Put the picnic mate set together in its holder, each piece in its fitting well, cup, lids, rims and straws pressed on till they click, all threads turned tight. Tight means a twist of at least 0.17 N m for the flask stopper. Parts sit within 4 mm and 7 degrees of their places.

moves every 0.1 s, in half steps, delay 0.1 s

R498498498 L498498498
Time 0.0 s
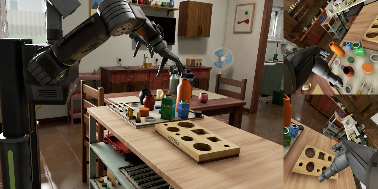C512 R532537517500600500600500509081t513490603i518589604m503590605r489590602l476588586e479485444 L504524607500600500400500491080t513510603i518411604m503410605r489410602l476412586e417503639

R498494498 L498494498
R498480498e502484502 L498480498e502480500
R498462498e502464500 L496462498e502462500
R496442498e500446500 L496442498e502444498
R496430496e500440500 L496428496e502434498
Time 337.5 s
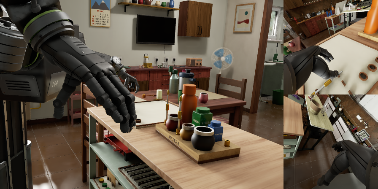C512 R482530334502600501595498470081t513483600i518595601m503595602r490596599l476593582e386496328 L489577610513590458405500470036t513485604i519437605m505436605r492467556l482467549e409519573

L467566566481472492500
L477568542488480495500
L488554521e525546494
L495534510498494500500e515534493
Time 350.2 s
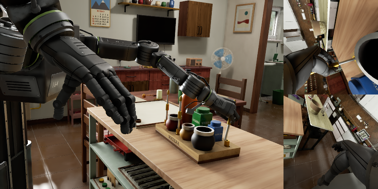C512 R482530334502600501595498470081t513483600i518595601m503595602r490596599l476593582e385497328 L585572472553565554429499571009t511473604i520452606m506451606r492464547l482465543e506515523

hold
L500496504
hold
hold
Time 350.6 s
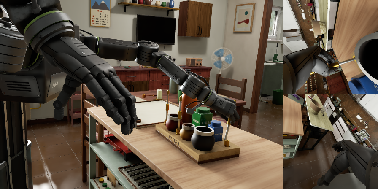C512 R483530334502600501595499470081t513483600i518595601m503595602r490596599l476593582e386497328 L585571472553565554429499571009t512473604i520452606m506451606r492464547l482465543e506515523

Lt504487496i499506498m499506497
hold
L498496502498500498500
hold
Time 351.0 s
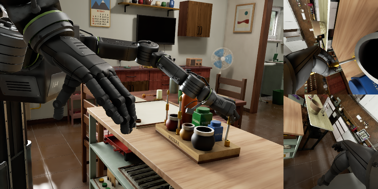C512 R482530334502600501595498470081t513483600i518595601m503595602r490596599l476593582e385497328 L585571472553565554429499571009t513473604i520451606m505451605r492464547l482465543e506515523

L498494504496500496500
L498496504
L498500504498500496500
L498504502
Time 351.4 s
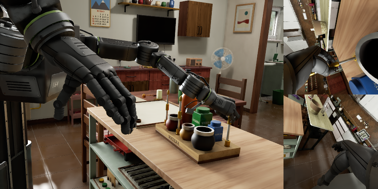C512 R482530334502600501595499470081t513483600i518595601m503595602r490596599l476593582e385497328 L585571472554565554429501571009t514473604i520451606m505451605r492464547l482465543e505516524

L498510502
L498512502
L498498502
hold
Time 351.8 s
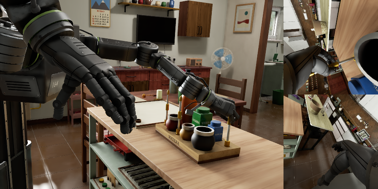C512 R482530334502600501595498470081t513483600i518595601m503595602r490596599l476593582e385497328 L585571472555564554429502571009t513473604i520451606m505451605r492464547l482465543e505516524

hold
hold
hold
hold
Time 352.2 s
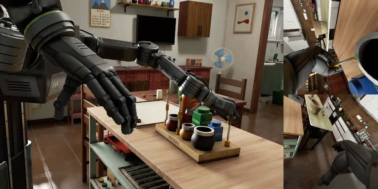C512 R483530334502600501595499470081t513483600i518595601m503595602r490596599l476593582e386497328 L585571472555564554429501571009t514473604i520451606m505451605r492464547l482465543e505516524

Lt502487496i499507498m500505499
L500498502
L500496502504500498500
L500496500506500498500
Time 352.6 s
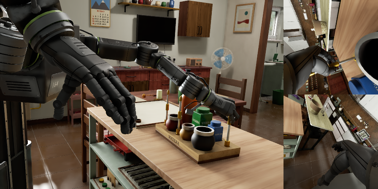C512 R482530334502600501595498470081t513483600i518595601m503595602r490596599l476593582e385497328 L585571472555564554429501571009t514473604i521451606m506451606r492464547l482465543e505516524

L498496500508500499500
L498498500508500499500
L498502502
L498508502
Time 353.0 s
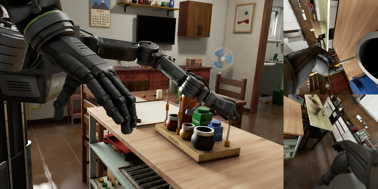C512 R482530334502600501595499470081t513483600i518595601m503595602r490596599l476593582e385497328 L585571472555562556429499571009t514473604i521451606m506451606r492464547l482465543e506516523

L498512502
L498514502
L498498502
hold
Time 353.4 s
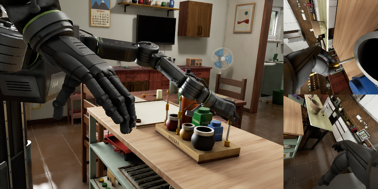C512 R482530334502600501595498470081t513483600i518595601m503595602r490596599l476593582e385497328 L585571472556561557429499571009t513473604i521451606m506451606r492464547l482465543e506517522

L500496504
hold
hold
hold
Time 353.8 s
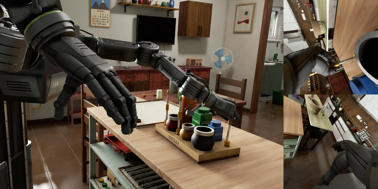C512 R483530334502600501595499470081t513483600i518595601m503595602r490596599l476593582e385497328 L585571472555561557429499571009t514473604i521451606m506451606r492464547l482465543e506516522

Lt501487496i498508497m499506497
hold
L498496502
L498492502
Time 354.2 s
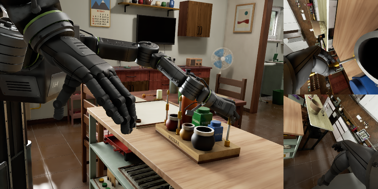C512 R482530334502600501595498470081t513483600i518595601m503595602r490596599l476593582e385497328 L585571472555561557429499571009t514473604i521451606m505451606r492464547l482465543e506516522

L498490502
L498490502
hold
hold
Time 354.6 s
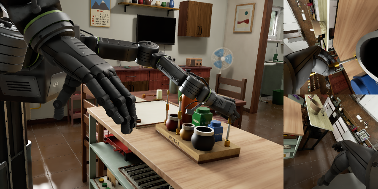C512 R482530334502600501595498470081t513483600i518595601m503595602r490596599l476593582e385497328 L585570472555561557429499571009t514473604i521451606m505451606r492464547l482465543e506516523

hold
L496498502500500496500
L492500501503500490500
L490502501503500488500
L492502499503500488500
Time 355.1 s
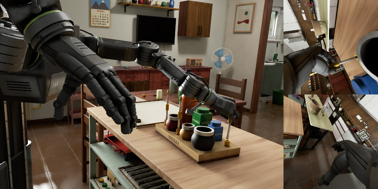C512 R482530334502600501595498470081t513483600i518595601m503595602r490596599l476593582e385497328 L585570472557559557429500571009t514473604i521451606m505451606r492464547l482465543e505516523

L494500500503500492500
L496500500502500494500
L496500502
hold
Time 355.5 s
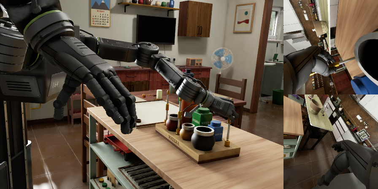C512 R482530334502600501595498470081t513483600i518595601m503595602r490596599l476593582e385497328 L584570471559556558429502571009t514473604i521451606m505451606r492464547l482465543e505517523

hold
hold
L498500504498500506500
L498500502497500512500
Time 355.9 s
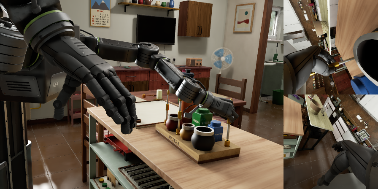C512 R482530334502600501595498470081t513483600i518595601m503595602r490596599l476593582e385497328 L584570471559556558429502571009t514473604i521451606m505451606r492464547l482465543e505517523

L498498502495500514500
L498498502495500514500
L498498502495500512500
hold
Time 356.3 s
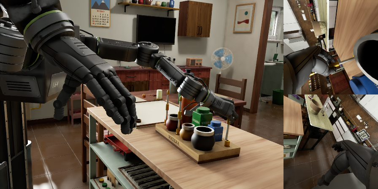C512 R482530334502600501595498470081t513483600i518595601m503595602r490596599l476593582e385497328 L584570471556560557429499571009t514473604i521451606m505451606r492464547l482465543e505516523

L500498504
L500498504500500502500
hold
L498498502t500488496
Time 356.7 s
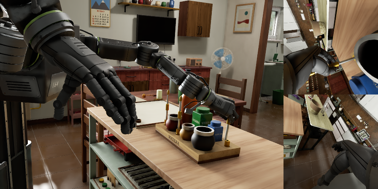C512 R482530334502600501595498470081t513483600i518595601m503595602r490596599l476593582e385497328 L584570471554563556429497571009t514473604i521451606m505451606r492464547l482465543e505516523

hold
hold
hold
L502500502
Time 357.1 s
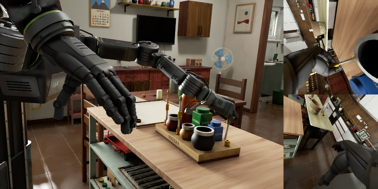C512 R482530334502600501595498470081t513483600i518595601m503595602r490596599l476593582e385497328 L584570471554563556429497571009t513473604i521452606m505451606r492464547l482465543e506516523

L504500504
L506500504
L504502502
L502504502
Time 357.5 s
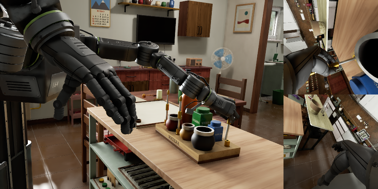C512 R482530334502600501595498470081t513483600i518595601m503595602r490596599l476593582e385497328 L585571472554563556429497571009t513473604i521452606m505451606r492464547l482465543e506516523

L500506502
L498510502
L498512502
L498516502
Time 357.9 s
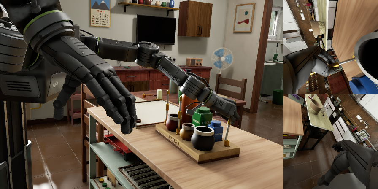C512 R482530334502600501595498470081t513483600i518595601m503595602r490596599l476593582e385497328 L585572471554562556429497571009t512473604i520452606m505451606r492464547l482465543e506517522

L498498504
L498496504t504487496i499506498m500506497
hold
hold
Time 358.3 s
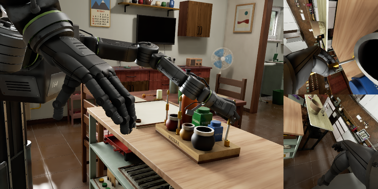C512 R482530334502600501595499470081t513483600i518595601m503595602r490596599l476593582e386497328 L585571471554562556429497571009t512474604i521452606m505451606r492464547l482465543e506517522

hold
hold
hold
L498498504498500498500
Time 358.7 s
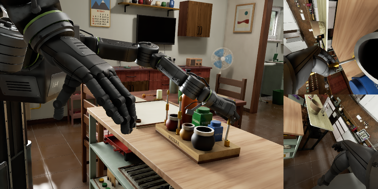C512 R482530334502600501595498470081t513483600i518595601m503595602r490596599l476593582e385497328 L585571472554563556429497571009t513474604i521452606m506451605r492464547l482465543e506517522

L500496504496500496500
hold
L498496504496500496500
L498500504
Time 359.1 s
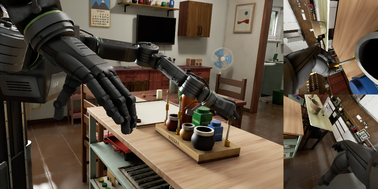C512 R483530334502600501595499470081t513483600i518595601m503595602r490596599l476593582e385497328 L585571472555562555429499571009t513474604i521452606m506451605r492464547l482465543e505517523

L498504504
L498510502
L498514502
L498516502
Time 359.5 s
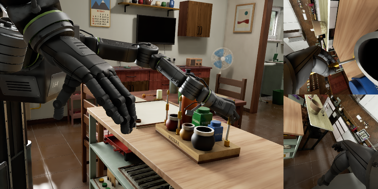C512 R482530334502600501595498470081t513483600i518595601m503595602r490596599l476593582e385497328 L585571472556562555429501571009t512474604i521452606m506451605r492464547l482465543e505518523

L500498504
L500496504t505487496i498506498
hold
hold
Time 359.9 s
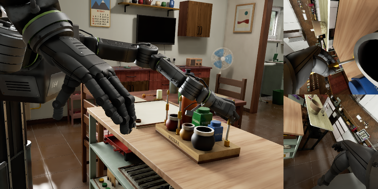C512 R482530334502600501595498470081t513483600i518595601m503595602r490596599l476593582e386497328 L585571472556562555429500571009t512474604i520452606m506451605r492464547l482465543e505518523

hold
hold
L498498504
L500496504500500498500
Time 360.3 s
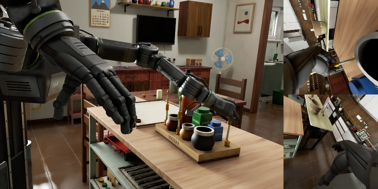C512 R482530334502600501595498470081t513483600i518595601m503595602r490596599l476593582e385497328 L585571472556562555429500571009t513473604i520451606m506451605r492464547l482465543e505518523

L500496504498500496500
hold
L498498502498500496500
L498500502
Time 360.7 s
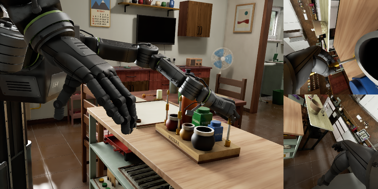C512 R482530334502600501595499470081t513483600i518595601m503595602r490596599l476593582e385497328 L585571472557562555429502571009t514473604i520451606m506451605r492464547l482465543e505518524

L498506502
L498510502
L498514502
L498498502
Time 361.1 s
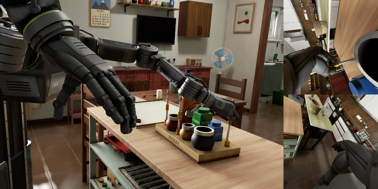C512 R482530334502600501595498470081t513483600i518595601m503595602r490596599l476593582e385497328 L585571472557561555429502571009t513473604i520451606m506451605r492464547l482465543e505518524

hold
hold
hold
hold
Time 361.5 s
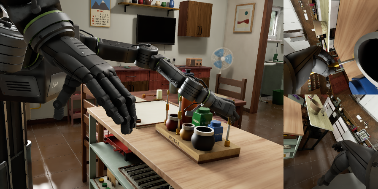C512 R483530334502600501595499470081t513483600i518595601m503595602r490596599l476593582e386497328 L585571472557561555429502571009t513473604i520451606m506451605r492464547l482465543e505519524

hold
L498496504
L500492504
hold
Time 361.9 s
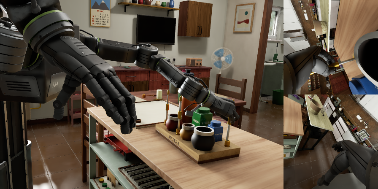C512 R482530334502600501595498470081t513483600i518595601m503595602r490596599l476593582e385497328 L585571472557561555429502571009t513473604i520451606m506451605r492464547l482465543e505518524

L500492502
L498494502
hold
L498496502t500487496
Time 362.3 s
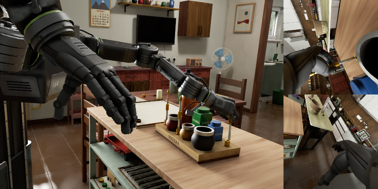C512 R482530334502600501595498470081t513483600i518595601m503595602r490596599l476593582e385497328 L585570472557561555429502571009t515474604i520451606m506452605r492464547l482465543e505518524

hold
hold
hold
L494500504
L492502503
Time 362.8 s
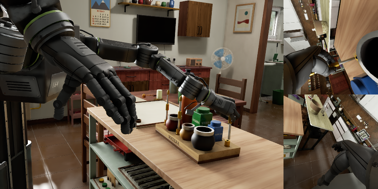C512 R482530334502600501595498470081t513483600i518595601m503595602r490596599l476593582e385497328 L586570472557561555429502571009t514473604i520451606m506452605r492464547l482465543e505518524

L490502505
hold
L494500504
hold
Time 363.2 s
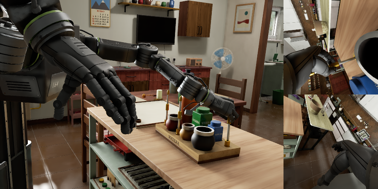C512 R482530334502600501595498470081t513483600i518595601m503595602r490596599l476593582e385497328 L585570472557561555429502571009t514473604i520451606m506452605r492464547l482465543e505518525

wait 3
L498500502
L500502502
L500504502
L500504502
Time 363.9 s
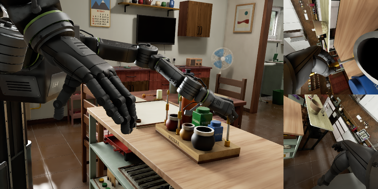C512 R482530334502600501595498470081t513483600i518595601m503595602r490596599l476593582e385497328 L584571472557561555429502571009t514473604i520451606m506452605r492464547l482465543e505518525

L498506502
L498506502
L498508502
L500508500500500502500t500487496m499505498
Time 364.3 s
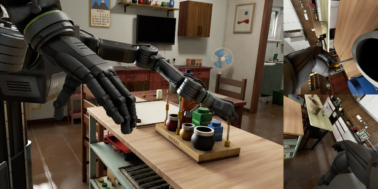C512 R482530334502600501595498470081t513483600i518595601m503595602r490596599l476593582e385497328 L585572472557561555429502571009t514473604i520451606m506452605r492464547l482465543e505519525

L502510500502500504500
L502510500502500506500
L502510500502500506500
L502510502
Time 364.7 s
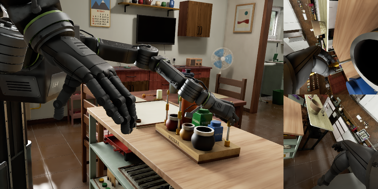C512 R482530334502600501595498470081t513483600i518595601m503595602r490596599l476593582e385497328 L585574472555562555429500571009t513473604i520451606m505451606r492464547l482465543e505519523

L502510502500500504500
L502510502500500504500
L500508502
L500508502
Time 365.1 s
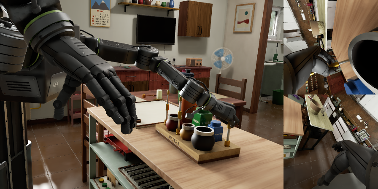C512 R482530334502600501595498470081t513483600i518595601m503595602r490596599l476593582e385497328 L586575472554563555429499571009t513473604i520451606m505451606r492464547l482465543e505520523

L498508502
L498498502
hold
hold
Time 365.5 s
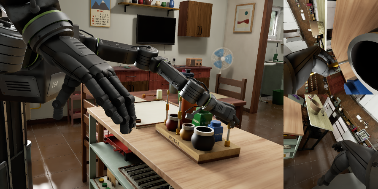C512 R482530334502600501595498470081t513483600i518595601m503595602r490596599l476593582e385497328 L585575472554563555429498571009t512473604i520451606m505451606r492464547l482465543e505520522

L500498504
hold
hold
L498500502t502478492i498512496m500510495
L498502502t504467483i497518492m499516491r500500501
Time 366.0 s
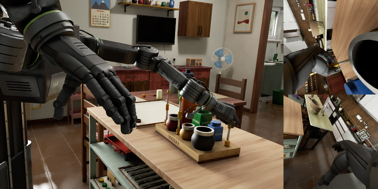C512 R482530334502600501595498470081t513483600i518595601m503595602r490596599l476593582e385497328 L586575472554564555429498571009t513473604i520451606m505451606r492464547l482465543e505520522

L498504502t505464480i496521490m499518489
L498506504t505464479r499500500
L498508504
L500510504m498518489
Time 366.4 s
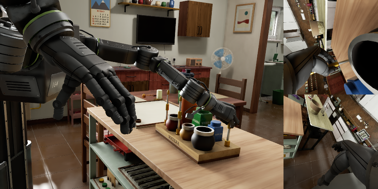C512 R482530334502600501595498470081t513483600i518595601m503595602r490596599l476593582e385497328 L585575472554564555429499571007t513472604i520452606m506452605r492464548l482465543e505520522

L500510504i495521490
L500512504
L500512504
L500514506
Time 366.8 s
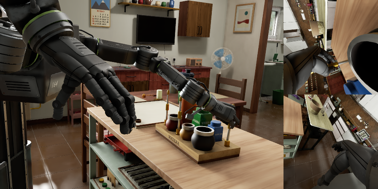C512 R482530334502600501595498470081t513483600i518595601m503595602r490596599l476593582e386497328 L585576472554564555429499571007t511471604i521452606m504452605r491464548l482465543e505521522

L500514506
L500516506
hold
hold
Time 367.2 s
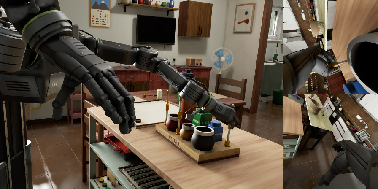C512 R482530334502600501595498470081t513483600i518595601m503595602r490596599l476593582e386497328 L586576471554563555429499571007t511472604i521452606m504452605r491464548l482465543e505521522

hold
L500504506t504480492i497511495m500510495
L498494506t501500500i500500501m500501500
L500492506502500502500t500501500i500499500m500499500
L500494506t500501500i501498500m500498500
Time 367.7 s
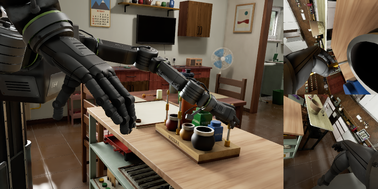C512 R482530334502600501595498470081t513483600i518595601m503595602r490596599l476593582e386497327 L585576472554564555429499571010t511474604i520451606m504451605r491464548l482465543e505521522

Lt500500499i500498499m500498499
L496492502t500501500i500497500m500497500
L496476502t501506500i500491499m500493500r500500501l500501502
L498454502t501505500i499492499m501494500r501503503l500501503
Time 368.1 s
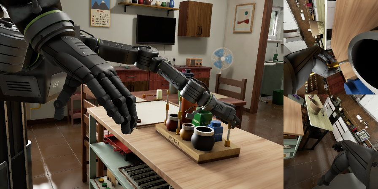C512 R482530334502600501595498470081t513483600i518595601m503595602r490596599l476593582e385497328 L586575472554563555429498571014t511475604i521448606m504448605r491464548l482465543e505520522

L498424502t501503500i499495499r500502505l501502504
L498398502t501500500r500501503l500500503e499442516
L498374502r500500502l500500502
L494362504r500500502l500500501
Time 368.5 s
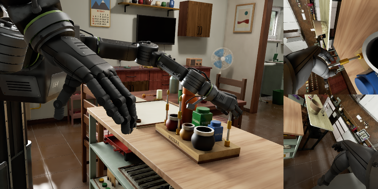C512 R483530334502600501595498470081t513483600i518595601m503595602r490596599l476593582e385496328 L586562472554563555430498571024t512479604i520442605m505443605r491466552l481466547e505513525

L479360506l500500501
L461370509r500500502
L435400513r500500502l501500501e479444542
L416434515
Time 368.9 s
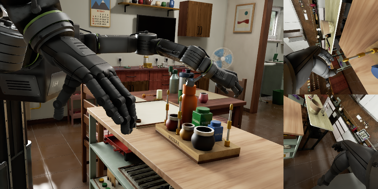C512 R482530334502600501595499470081t513483600i518595601m503595602r490596599l476593582e385496328 L583544472554563555430498571024t512479604i520442605m505443605r491466554l481466548e504505528

L412464517
L422480516l500500501
L447490512
Ll500501501
